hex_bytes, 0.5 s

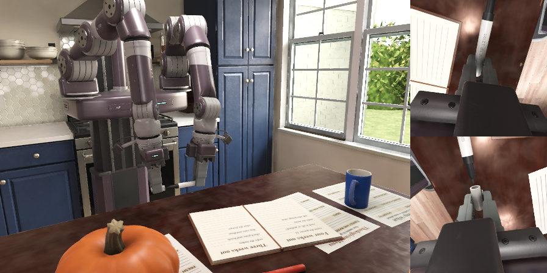R -149 331 816, 7 100 3, 38 0 -92, 17. L -27 335 869, -13 99 -5, -37 0 93, 13. Camera 421, 0 22 98, 100 2 0

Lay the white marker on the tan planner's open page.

7648007F5800800800FFF800800800800800800FFF
